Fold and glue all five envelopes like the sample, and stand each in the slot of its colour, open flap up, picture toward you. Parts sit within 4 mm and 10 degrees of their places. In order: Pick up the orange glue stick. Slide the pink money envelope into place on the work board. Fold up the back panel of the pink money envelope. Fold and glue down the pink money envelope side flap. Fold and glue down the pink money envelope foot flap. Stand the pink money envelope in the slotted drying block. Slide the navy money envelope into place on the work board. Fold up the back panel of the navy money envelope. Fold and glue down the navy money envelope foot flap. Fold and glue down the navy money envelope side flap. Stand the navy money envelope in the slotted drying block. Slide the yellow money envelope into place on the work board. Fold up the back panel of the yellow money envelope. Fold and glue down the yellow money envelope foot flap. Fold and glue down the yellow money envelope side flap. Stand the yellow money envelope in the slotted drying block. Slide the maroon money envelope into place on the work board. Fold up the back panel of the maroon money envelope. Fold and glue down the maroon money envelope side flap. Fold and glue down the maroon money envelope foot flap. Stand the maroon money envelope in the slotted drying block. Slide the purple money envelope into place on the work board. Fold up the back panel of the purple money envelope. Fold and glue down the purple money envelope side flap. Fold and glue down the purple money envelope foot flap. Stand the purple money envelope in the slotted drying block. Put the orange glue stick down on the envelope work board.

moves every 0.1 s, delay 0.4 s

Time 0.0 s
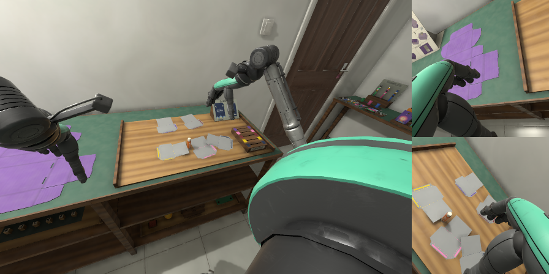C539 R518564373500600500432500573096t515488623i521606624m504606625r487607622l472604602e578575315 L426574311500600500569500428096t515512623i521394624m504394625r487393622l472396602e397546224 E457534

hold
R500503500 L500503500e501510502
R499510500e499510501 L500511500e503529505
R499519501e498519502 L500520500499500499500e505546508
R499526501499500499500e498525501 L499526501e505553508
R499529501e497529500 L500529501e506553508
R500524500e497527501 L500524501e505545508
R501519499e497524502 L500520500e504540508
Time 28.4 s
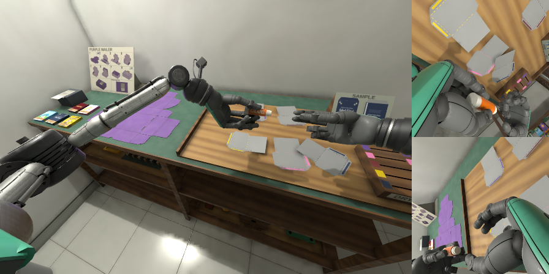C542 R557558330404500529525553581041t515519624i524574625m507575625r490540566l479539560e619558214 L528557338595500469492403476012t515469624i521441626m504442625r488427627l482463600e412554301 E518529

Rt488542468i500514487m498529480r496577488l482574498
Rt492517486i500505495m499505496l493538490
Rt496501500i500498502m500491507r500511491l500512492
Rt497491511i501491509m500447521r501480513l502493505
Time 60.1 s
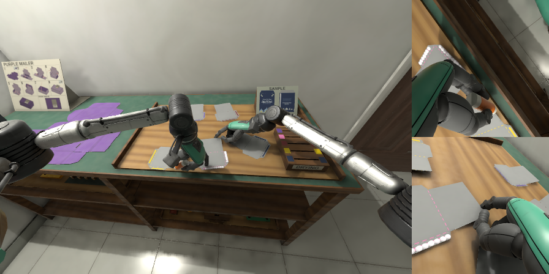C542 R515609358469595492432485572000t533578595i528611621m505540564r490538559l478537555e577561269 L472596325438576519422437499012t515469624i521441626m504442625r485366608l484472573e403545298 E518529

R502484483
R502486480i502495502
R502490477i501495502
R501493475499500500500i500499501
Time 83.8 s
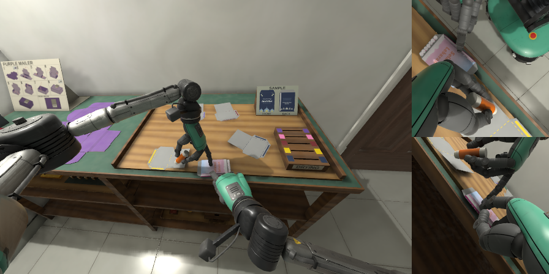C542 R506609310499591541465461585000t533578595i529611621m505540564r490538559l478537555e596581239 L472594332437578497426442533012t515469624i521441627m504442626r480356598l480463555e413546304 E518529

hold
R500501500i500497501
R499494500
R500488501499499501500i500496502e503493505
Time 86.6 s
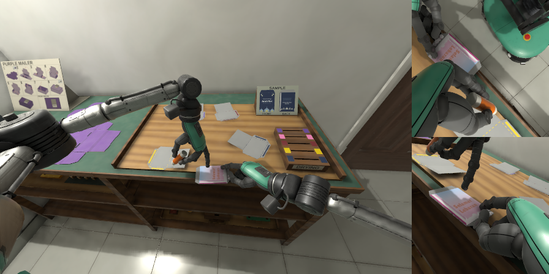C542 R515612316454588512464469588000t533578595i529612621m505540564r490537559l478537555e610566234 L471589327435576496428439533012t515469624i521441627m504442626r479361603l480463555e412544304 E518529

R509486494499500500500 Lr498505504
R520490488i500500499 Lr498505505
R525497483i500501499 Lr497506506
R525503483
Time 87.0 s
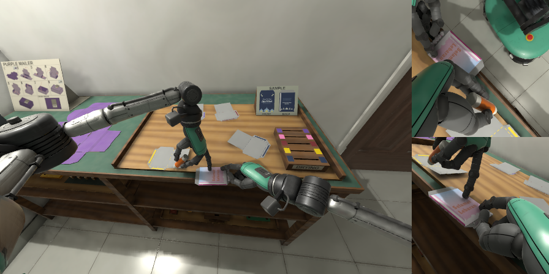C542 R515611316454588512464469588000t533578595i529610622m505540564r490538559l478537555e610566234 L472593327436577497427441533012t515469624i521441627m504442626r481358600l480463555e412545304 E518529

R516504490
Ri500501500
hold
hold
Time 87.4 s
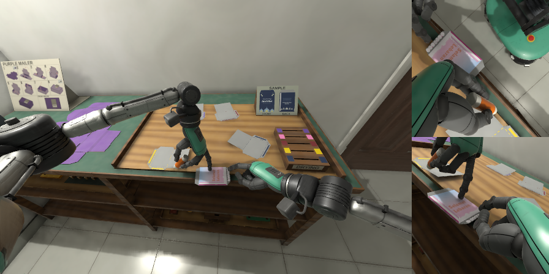C542 R522607311454588512464470588000t533578595i528609621m505540564r490538559l478537555e615561228 L472593327437578497426442533012t515469624i521441627m504442626r481359601l480463555e411545303 E518529

R498507500
R496513500
R495514500
R496510500
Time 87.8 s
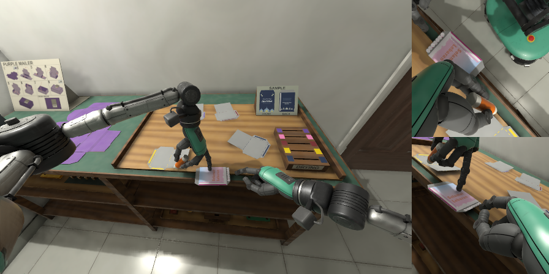C542 R526608308454588511463470588000t533578595i529610621m505540564r490538559l478537555e617559224 L472593327437578497426442533012t515469624i521441627m504442626r481359601l480463555e411545303 E518529

R496506500
R495502501
R494500501
R494499501
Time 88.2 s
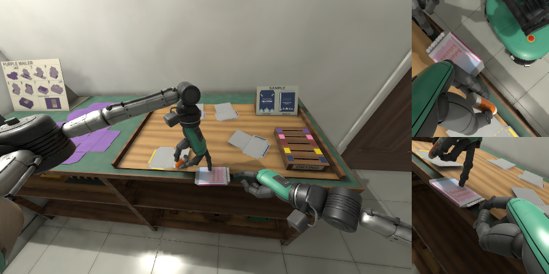C542 R525612308454588511463470588000t533578595i529610621m505540564r490538559l478537555e616561224 L472593327437578497426442533012t515469624i521441627m504442626r481359601l480463555e411545303 E518529

R495498500
R497495501
R497494501i501500500
R497494501
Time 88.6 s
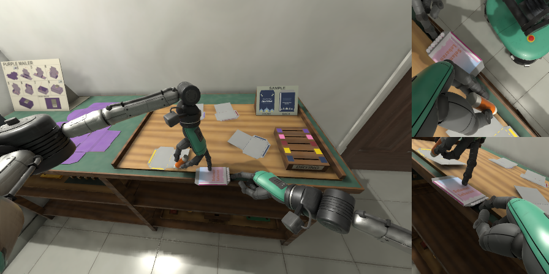C542 R523613308454588511463470588000t533578595i529610621m505540564r490538559l478537555e615563225 L472593327437578497426442533012t515469624i521441627m504442626r481359601l480463555e411545303 E518529

R496495500
R495495500
R494497500i502501500
R493499501
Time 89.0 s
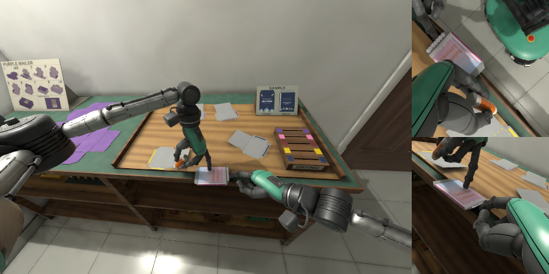C542 R521612308454588511464470588000t533578595i528609622m505540564r490538559l478537555e614564226 L472593327437578497426442533012t515469624i521441627m504442626r481360602l480463555e411545303 E518529

R493500501i502501499
R494501501i501501499
R496503501
R497505500i500501500
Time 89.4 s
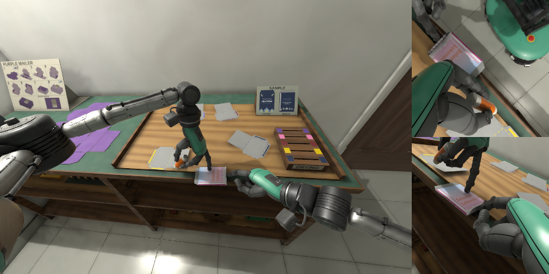C542 R519610308454588511464470588000t533578595i528609622m505540564r490538559l478537555e614564226 L472593327437578497426442533012t515469624i521441627m504442626r481360602l480463555e411545303 E518529

R498506500
R499506500
Ri499499501
R500501501i499498501
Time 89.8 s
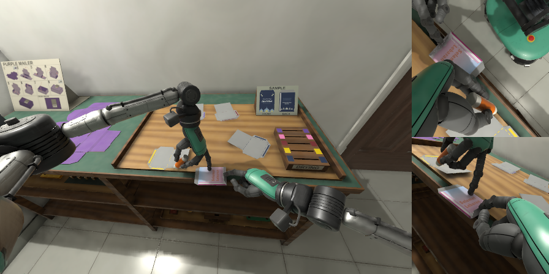C542 R517610309454588511464470588000t533578595i530610621m505540564r490538559l478537555e613566228 L472593327437578497426442533012t515469624i521441627m504442626r481360602l480463555e411545303 E518529

R500494501
R498488501i498498501
R494483499501504498500i499498501e499500502
R491483496503508496500i500499500
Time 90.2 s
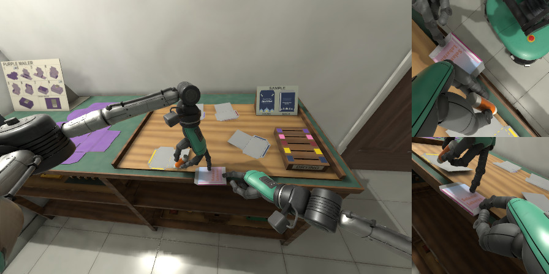C542 R517612308454588512464469588000t533578595i530613620m505540564r490538559l478537555e612567227 L472593327437578497426442533012t515469624i521441627m504442626r481360602l480463555e411545303 E518529

R489488494505511494500
R488495494506513493500
R487499495507515493500
R487499495507515494500
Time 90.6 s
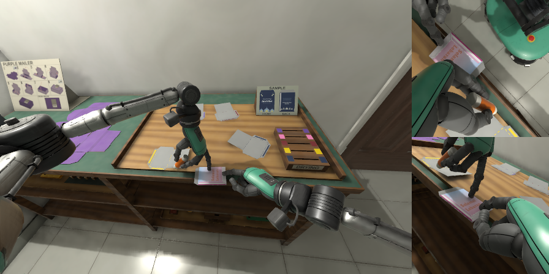C542 R516608308455589513465469589000t533578595i529610622m505540564r490538559l478537555e612567228 L472593327437578497426442533012t515469624i521441627m504442626r481360602l480463555e411545303 E518529

R487499495507514494500
R487500495506514493500
R487501494506514493500e470524509
R487500495506514493500e468521510
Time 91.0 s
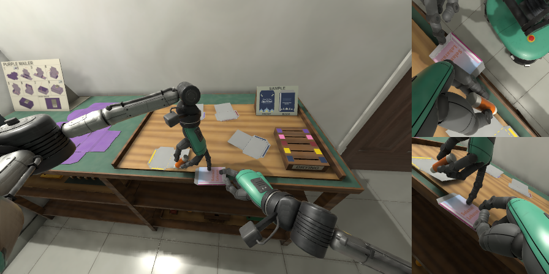C542 R511605306467590528479465591000t533578595i529609621m505540564r490538559l478537555e606577227 L472593327437578497426442533012t515469624i521441627m504442626r481360602l480463555e411545303 E518529

R487500495507514493500e466520510
R487500495507515493500e464519509
R487500495506515493500
R488500496506513493500
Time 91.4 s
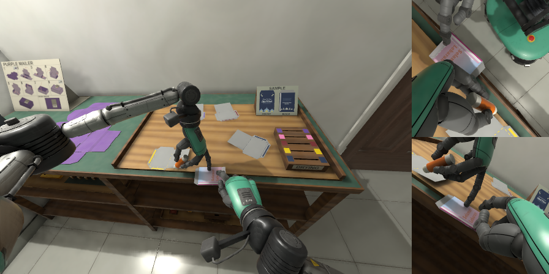C542 R507605304483589541495457590000t533578595i529609621m505540564r490538559l478537555e595588229 L472593327437578497426442533012t515469624i521441627m504442626r481360602l480463555e411545303 E518529

R492500498504508496500
hold
hold
R500501500
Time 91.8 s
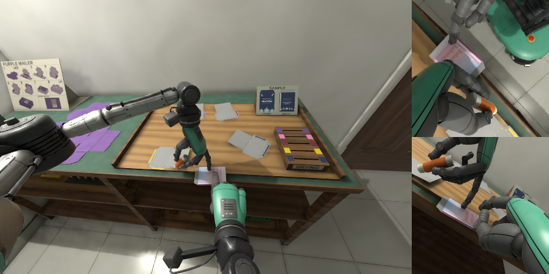C542 R502604302501586551510449585000t533578595i529609621m505540564r490538559l478537555e580596233 L472593327437578497426442533012t515469624i521441627m504442626r481360602l480463555e411545303 E518529

hold
Rt500494508i499500501m500499504
Rt497472524i497499501m500500522r500500501
Rt491443531i496497502m500526552r500501503l500501501
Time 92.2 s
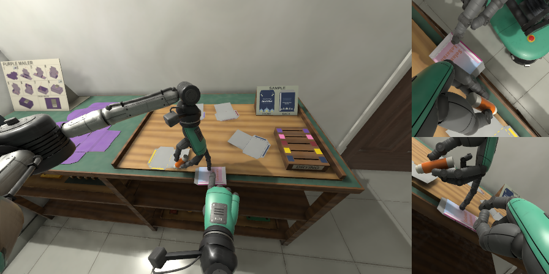C542 R500604302508584554514446583000t533578595i529609621m505540564r490538559l478537555e574598234 L472593327437578497426442533012t515469624i521441627m504442626r481360603l480463555e411545303 E518529

Rt487427522i496496502m501559555r501500503l501501503
Rt485435507m501559538r500502505
Rt490460497m501544511r500501504
Rt494481496m501520500l500500501
Rm500509499l500500501
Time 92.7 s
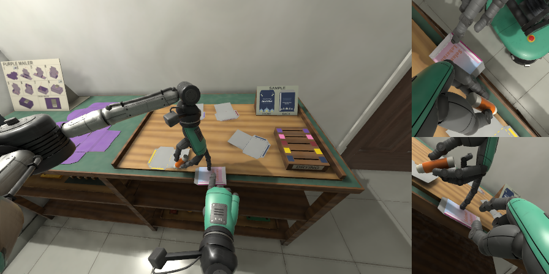C542 R500604301508584554514446583006t530554617i526609623m505540588r490538560l478537555e574598234 L472593327437578497426442533012t515469624i521441627m504442626r481360603l480463555e411545303 E518529

Rr500501501
R498500501502501499500t500510501i500491501m500494500l500501501
R492499502507502498500t500516501i500485501m500488500
R487499502511503497500t500515501i500485501m500488500
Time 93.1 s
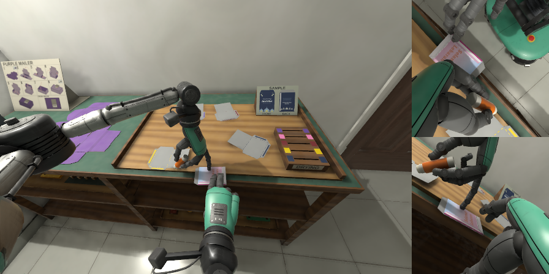C542 R500604301508584554514446583096t516490624i524606624m506602626r490539565l479538558e574598234 L472593327437578497426442533012t515469624i521441627m504442626r481360603l480463555e411545303 E518529

R486499502512504497500t500512500i500487500m500488500
R486499502512504497500t500513500i500487500m500488500
R486500503512503497500t500514500i500488500m500488500e484500507
R486502503513503498500t500513500i500488500m500488500e484500508
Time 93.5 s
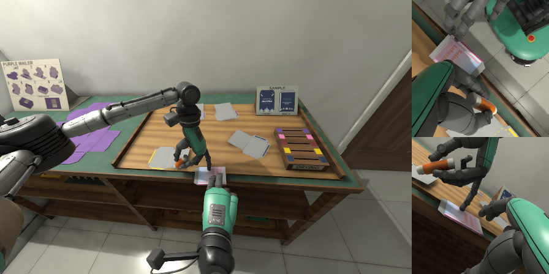C542 R499604302510581557514442580087t515497624i524597625m506600625r490540566l478539559e572598234 L472593327437578497426442533012t515469624i521441627m504442626r481360603l480463555e411545303 E518529

R486505503513504498500t500510500i500488500m500488500e482502503
R486507503512504497500t500509500i500488500m500488500e479506495
R486508503512503497500t500509500i500495500m500488500e479506492
R490507506510502498500t500502500i500496500m500495500
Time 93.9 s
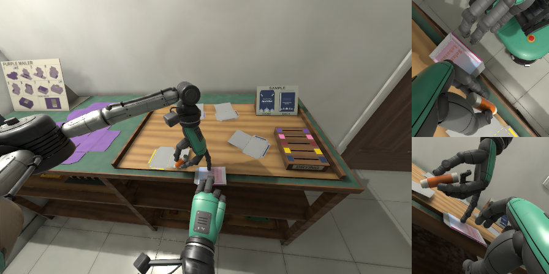C542 R493603303517569570515428568055t515513624i524580625m506585625r490540566l478539559e565599237 L472593327437578497426442533012t515469624i521441627m504442626r481360603l480463555e411545303 E518529

R497504513505501499500t500503500m500495500
R504501518t500502499i500497499m500499499
R506500519t501510498i499494499m500495499r500500498l501500499
R506500518t500501500i500499500m500499500r500500501l501500500
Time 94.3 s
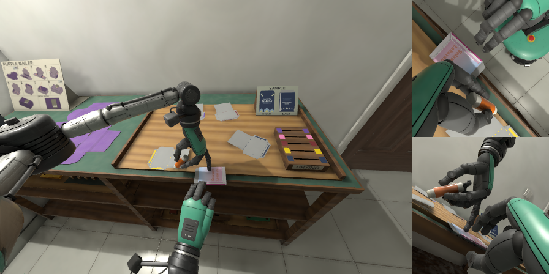C542 R488606305524554581515416552029t515525624i524567625m506570625r490540566l478539559e557601236 L472593327437578497426442533012t515469624i521441627m504442626r481360603l480463555e411545303 E518529

R505500516t500506499i499498500m500497499r500500499l501500499
R503500512t499497501i500503501m500501501r500500501l500500501
R502500507
R501500504t500496501
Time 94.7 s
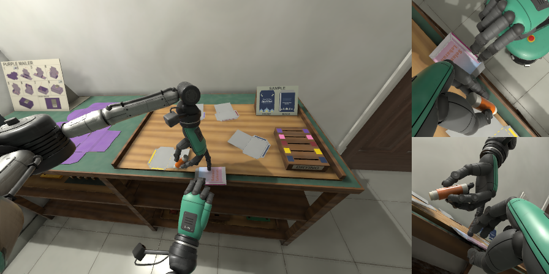C542 R488606311525550583515414548021t515529624i524564625m506566625r490540565l478539559e555600238 L472593327437578497426442533012t515469624i521441627m504442626r481360603l480463555e411545303 E518529

hold
Rt500499500
hold
hold
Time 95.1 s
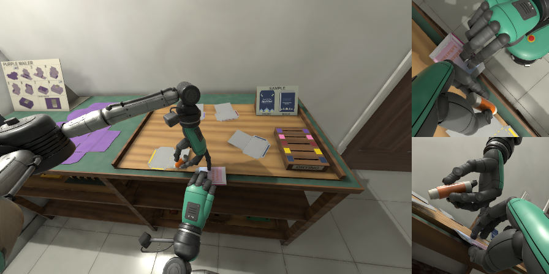C542 R490606316525551583515414548020t515530624i523564626m506565625r490540566l479539559e556599239 L472593327438578497426442533012t515469624i521441627m504442626r481360603l480463555e411545303 E518529

Rt500505500i500494500m500494500
hold
Ri500494499m500494499
Ri500493499m500494499
Rt500499500m500495500
Ri500496500m500496500
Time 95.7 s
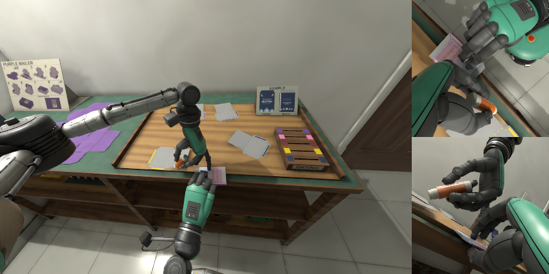C542 R490606316525550583515414548018t515530624i524563626m506562626r490540566l479539560e556599239 L472593327437578497426442533012t515469624i521441627m504442626r481360603l480463555e411545303 E518529

Ri500496500m500495500
Ri500496500
Rt500506499i500499500m500498499
Rt502520494i498493497m499493496r500500498l500500498
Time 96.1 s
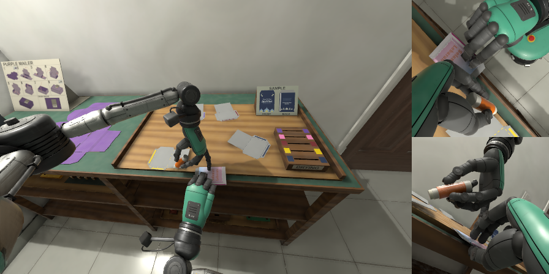C542 R490606316525551583515414548009t515531625i524555625m506555625r490540566l479539560e556599239 L472593327438578497426442533012t515469624i521441627m504442626r481361603l480463555e411545303 E518529

Rt500503500i500499500m500499500r500500501l501500500
Rt502516494i498493497m500493496r500500499l501500499
Rt504530486i496486493m499485491r500500497l501501498
Rt506540477i495481490m498481487r500500497l501500497
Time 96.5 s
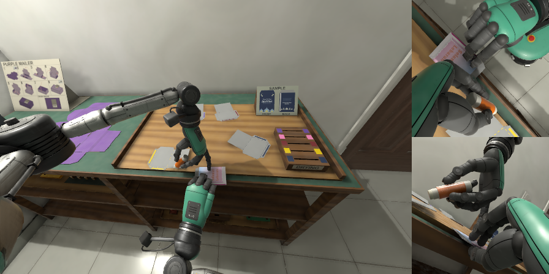C542 R490606316525551583515414548005t515532624i524552625m506551625r490540566l479539559e556599239 L472593327438578497426442533012t515469624i521441627m504442626r481361603l480463555e411545303 E518529

Rt505538478i495483491r500500497 L498501500
Rt505539478m498480488r500500497l500500498 L500494500
R500501501t505537479i494483491m498479487l500500498 L499484501
R501500500i496482490r500500497l500500498 L495472502r501502501
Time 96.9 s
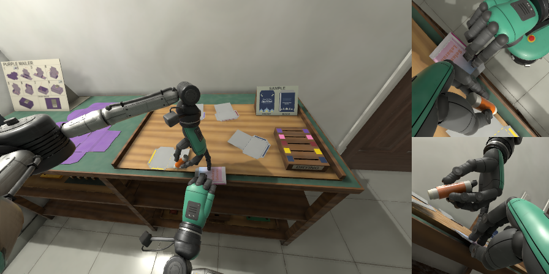C542 R490606316525550583515413548000t515536623i525548624m506550624r490540564l479539557e556599239 L472593327438578497426442533012t515469624i521441627m504442626r481361603l480463555e411545303 E518529

R501494500r500500497l500501498 L487469504
R501485500 L476475507
R500474500e502496507 L468482509
R500464500r500501498l500501498e501494510 L464485509
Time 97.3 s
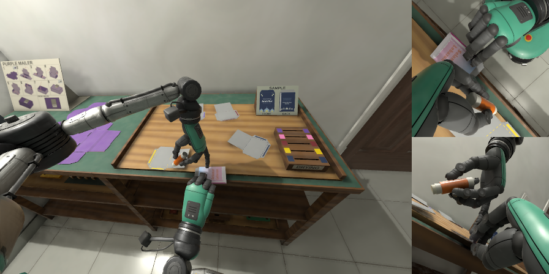C542 R489605316525549583514413547000t514537623i523549624m506551624r490540561l479539555e556599239 L471589327435576496427440533012t515469624i521441627m504442626r479364606l480463555e412544303 E518529

R500466500e500495509 L471489507
R500481500 L485495504
Rt506535481i495481490r499501499l500501499
hold
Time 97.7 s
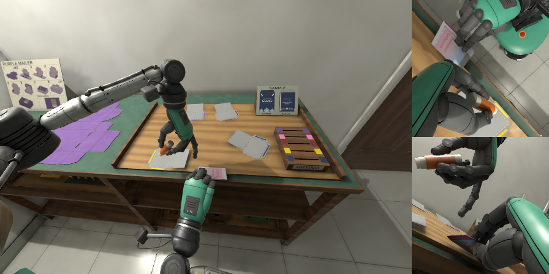C542 R490597316525550583515414548000t514538622i522549624m506549624r490540558l479540553e557598240 L461579329435576496428440533012t515469624i521441627m504442626r480365606l480463555e407540301 E518529

R500500500501500500500
Rm498480486r500502499
hold
R500500499
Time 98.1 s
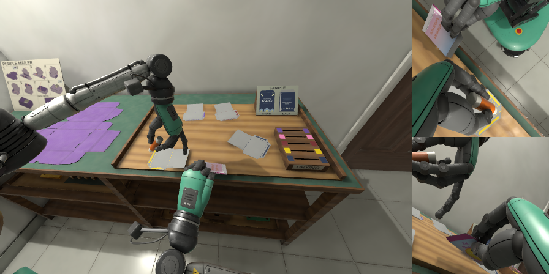C542 R490590316525551582515414549000t515539622i523549625m506549624r490541556l478542551e557597243 L455577331435576496428439533012t515469624i521441627m504442626r480365606l480463555e402539298 E518529

R501498500
R508485505497497505500
R517470512494493511500
R523463515492491515500
R524462515492491515500e525492503
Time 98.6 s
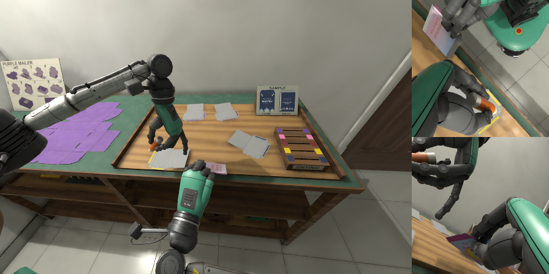C542 R490590316525550583515413548000t515539622i523549625m506549624r490543555l478542551e557597243 L455577331435576496428439533012t515469624i521441627m504442626r480365606l480463555e403539298 E518529

R523461515492491514500e522490505
R523461516493491514500e519491505
R524465516493491515500e517492504 L504500501502500497500
R524469517492491515500e517492504 L510501503505499493500
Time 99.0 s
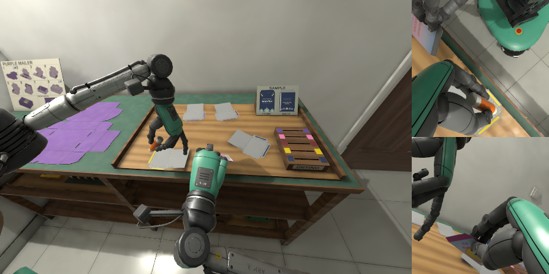C542 R496578321507560579523421557000t515539622i523549625m506549624r490543555l478542551e563596243 L455577331435576496428439533012t515469624i521441627m504442626r480365606l480463555e403539298 E518529

R525476517492491514500 L513501504506499491500
R525483518492491514500 L512501504506499491500
R527490519492491515500t505534482i494480489 L512501503506499491500
R528495520493491515500 L512501503506499491500
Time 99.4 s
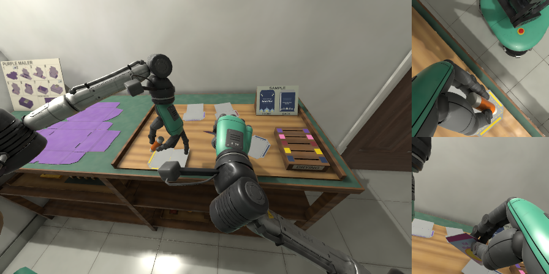C542 R505563328483568572530434569000t515539622i523549625m506549624r490543555l478542551e572592245 L456577331437578498426441532012t515469624i521441627m504442626r480365606l480463555e402539298 E518529

R528498520493491515500 L512502504506499491500
R527498520492491514500 L512502504506499491500
R527497520492491514500 L512502503506499490500
R527498520492491515500 L512502503506499490500
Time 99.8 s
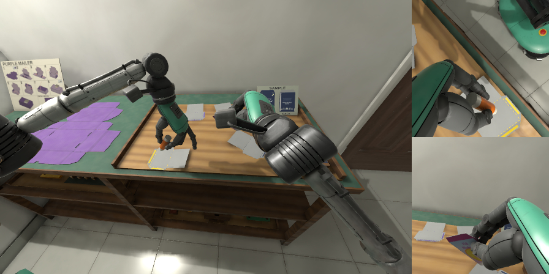C542 R516557335460569560532450580000t515539623i523549625m506549624r490543555l478542551e579589245 L462578333448585504418448526012t515469624i521441627m504442626r480365606l480463555e401540297 E518529

R527499520492491515500 L512502504506499491500
R528498520492491515500 L512502503506499491500
R528498520492491515500 L512501503506499491500e493498494
R528498520492491515500 L512501503506499491500
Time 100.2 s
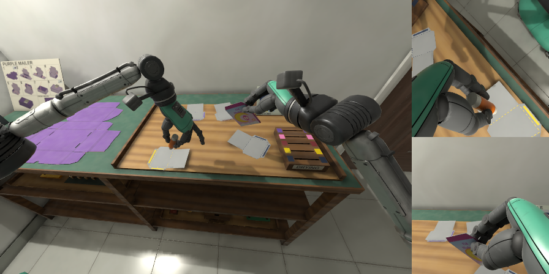C542 R526555343438564545530466589000t515539623i523549625m506549624r490543555l478542551e587586243 L468579335460591511412458520012t515469624i521441627m504442626r480365606l480463555e398540295 E518529

R528499520492491514500m498479485 L512502504506499491500
R530499519493491514500 L512503503506500491500
R538500516494493513500 L512502504506500491500
R548502511495495510500 L512502503506499490500
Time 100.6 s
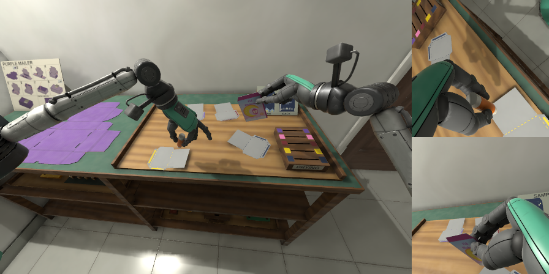C542 R537554351420553529523482596000t515539623i523549625m506549624r490543555l478542551e591581245 L473580337471594519406468516012t515469624i521441627m504442626r480365606l480463555e396541293 E518529

R553505503497497506500 L512502503506499490500
R554507498 L512502503506499491500
R552512495499500500500 L512502503506499491500
R548518495 L511502503506499491500
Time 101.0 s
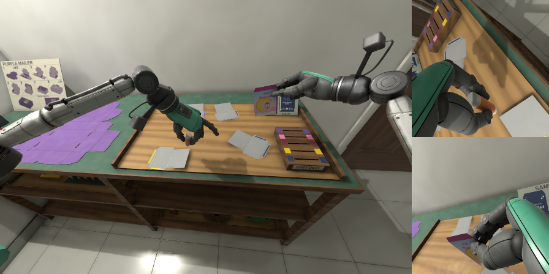C542 R552554358408538514513496599000t515538623i523549625m506549624r490543555l478542551e591576250 L479581339484595527403480513012t515469624i521441627m504442626r480365606l480463555e394541291 E518529

R535532496 L507502502504500494500
R521542497
R508533499 L500500500
R502512500
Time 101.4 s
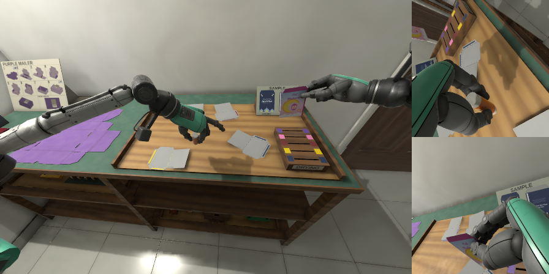C542 R574558357407535511511498599000t515538623i523549625m506549624r490543555l478542551e594571251 L485582341496594535401492510012t515469624i521441627m504442626r480365606l480463555e392543288 E518529

hold
hold
Rt505533482i494479488
hold
